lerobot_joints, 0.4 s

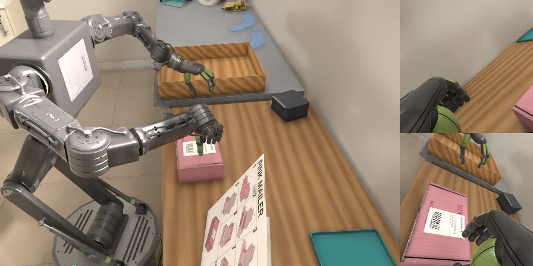R joints 86 33 -94 81 117 -56 -45, 510 -60 936, -7 3 -100, 11 99 2, 44, tips 15 17 125, 21 76 125, 4 76 125, -13 77 122, -27 79 109. L joints 24 76 -43 134 12 -48 74, 455 259 950, 41 -12 -90, -91 6 -42, 56, tips 15 -11 124, 21 -82 125, 4 -82 125, -13 -83 121, -27 -85 109. Torso joints 429. Base. Camera 661 -858 1639, -15 77 -62, 98 17 -3
{"right_j1.pos": 85.6, "right_j2.pos": 32.8, "right_j3.pos": -94.1, "right_j4.pos": 80.7, "right_j5.pos": 116.7, "right_j6.pos": -55.8, "right_j7.pos": -45.2, "right_grip.pos": 46, "right_thumb_x.pos": 14.6, "right_thumb_y.pos": 17.1, "right_thumb_z.pos": 124.7, "right_index_x.pos": 21.0, "right_index_y.pos": 75.7, "right_index_z.pos": 124.8, "right_middle_x.pos": 4.2, "right_middle_y.pos": 76.4, "right_middle_z.pos": 125.3, "right_ring_x.pos": -12.5, "right_ring_y.pos": 76.8, "right_ring_z.pos": 121.6, "right_little_x.pos": -27.1, "right_little_y.pos": 78.7, "right_little_z.pos": 109.3, "left_j1.pos": 23.7, "left_j2.pos": 76.1, "left_j3.pos": -43.3, "left_j4.pos": 134.1, "left_j5.pos": 11.9, "left_j6.pos": -48.0, "left_j7.pos": 74.3, "left_grip.pos": 58, "left_thumb_x.pos": 15.1, "left_thumb_y.pos": -11.4, "left_thumb_z.pos": 124.3, "left_index_x.pos": 21.2, "left_index_y.pos": -81.8, "left_index_z.pos": 125.2, "left_middle_x.pos": 4.1, "left_middle_y.pos": -82.2, "left_middle_z.pos": 125.1, "left_ring_x.pos": -12.9, "left_ring_y.pos": -82.9, "left_ring_z.pos": 121.5, "left_little_x.pos": -27.3, "left_little_y.pos": -85.1, "left_little_z.pos": 109.4, "t1.pos": 428.9, "forward.pos": 0.0, "left.pos": 0.0, "turn_left.pos": 0.0}

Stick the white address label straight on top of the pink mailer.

{"right_j1.pos": 90.6, "right_j2.pos": 45.4, "right_j3.pos": -96.5, "right_j4.pos": 88.2, "right_j5.pos": 116.8, "right_j6.pos": -55.1, "right_j7.pos": -33.8, "right_grip.pos": 45, "right_thumb_x.pos": 14.4, "right_thumb_y.pos": 17.1, "right_thumb_z.pos": 124.7, "right_index_x.pos": 21.0, "right_index_y.pos": 75.7, "right_index_z.pos": 124.8, "right_middle_x.pos": 4.2, "right_middle_y.pos": 77.1, "right_middle_z.pos": 124.9, "right_ring_x.pos": -12.5, "right_ring_y.pos": 76.9, "right_ring_z.pos": 121.6, "right_little_x.pos": -27.2, "right_little_y.pos": 78.8, "right_little_z.pos": 109.3, "left_j1.pos": 24.0, "left_j2.pos": 76.3, "left_j3.pos": -43.2, "left_j4.pos": 134.2, "left_j5.pos": 12.5, "left_j6.pos": -48.1, "left_j7.pos": 74.1, "left_grip.pos": 58, "left_thumb_x.pos": 15.2, "left_thumb_y.pos": -12.1, "left_thumb_z.pos": 124.3, "left_index_x.pos": 21.2, "left_index_y.pos": -81.7, "left_index_z.pos": 125.2, "left_middle_x.pos": 4.2, "left_middle_y.pos": -82.5, "left_middle_z.pos": 125.1, "left_ring_x.pos": -12.9, "left_ring_y.pos": -82.4, "left_ring_z.pos": 121.4, "left_little_x.pos": -27.3, "left_little_y.pos": -84.7, "left_little_z.pos": 109.1, "t1.pos": 426.2, "forward.pos": -0.1, "left.pos": 0.0, "turn_left.pos": 0.0}
